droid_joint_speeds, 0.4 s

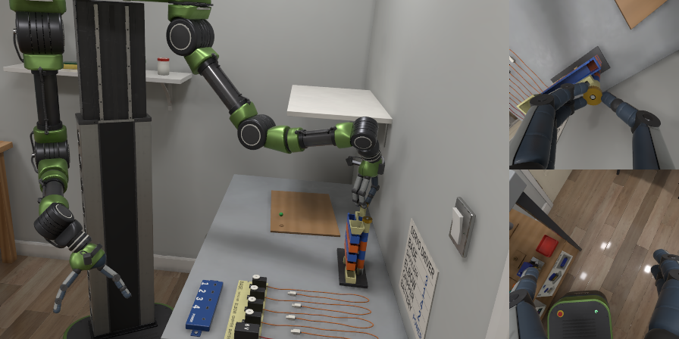R joints 4 -12 95 47 -65 61, 488 -168 810, 50 0 -87, 0 -100 0, 126, tips 0 -88 137, 12 87 139, -12 87 139. L joints 39 37 68 -33 -91 -115, 532 646 1002, 2 -7 -100, -32 95 -7, 18, tips 0 18 144, 12 -17 146, -12 -17 146. Torso joints 715. Base. Camera 1577 -266 1556, -84 42 -33, 43 90 5

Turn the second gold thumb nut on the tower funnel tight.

[0.00, 0.00, 0.00, 0.00, 0.00, 0.00, 0.00, 0.000, 0.000, 0.000, 0.000, 0.000, 0.000, 0.000, 0.000, 0.000, 0.14, -0.16, 0.27, 0.98, 0.55, -1.86, 0.98, 0.000, 0.000, 0.000, 0.000, 0.000, 0.000, 0.000, 0.000, 0.000, 0.000, 0.000, 0.000, 0.000]
